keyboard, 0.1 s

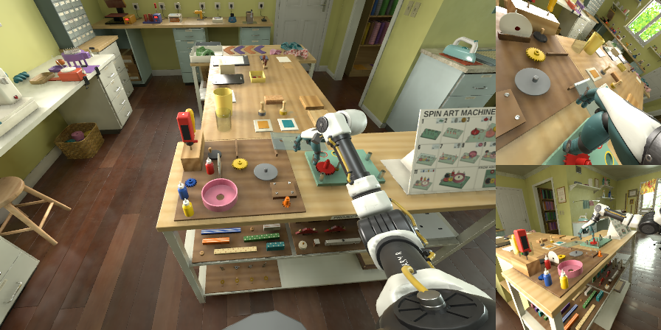R 220 525 614, 0 100 3, -54 -2 84, 78, tips 15 1 124, 24 93 125, 7 93 125, -10 41 66, -22 39 60. Base. Head -23 42. Camera 617, 0 69 73, 100 0 0

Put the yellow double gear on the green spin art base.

> a24 f3 w2 q1
